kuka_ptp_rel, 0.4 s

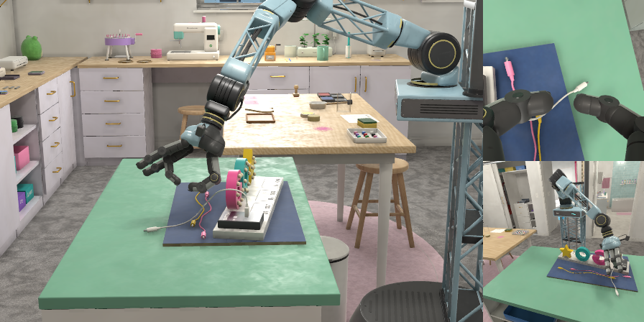R joints -19 65 43 79 106 -24 -85, 722 681 925, 32 46 -83, 95 -10 31, 22, tips 0 -23 157, 30 120 161, 0 22 159, -30 116 164. Torso joints 574. Camera 237 2385 1445, 18 -95 -25, -98 -19 -1

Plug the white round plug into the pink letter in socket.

PTP_REL {A1 -9.32, A2 -0.76, A3 -11.83, A4 -4.13, A5 -1.39, A6 -2.26, A7 31.78}
GRIP(19.7)
SET_thumb({thumb_x 0.0, thumb_y 1.3, thumb_z -0.1})
SET_index({index_x 0.0, index_y 2.0, index_z -1.2})
SET_middle({middle_x 0.0, middle_y -0.9, middle_z 0.4})
SET_ring({ring_x 0.0, ring_y 3.1, ring_z -3.4})
SET_torso({t1 1.1})
